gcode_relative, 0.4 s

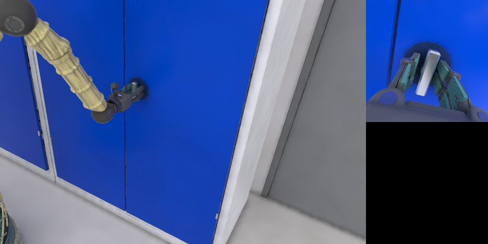R 915 10 1002, 70 71 -1, 71 -70 0, 41. Camera 672 -1269 1723, 30 77 -56, 95 -30 9

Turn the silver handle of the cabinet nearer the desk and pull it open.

G91 G1 X-0.5 Y0.2 Z0.0 A0.0 B0.0 C0.0 S1.0
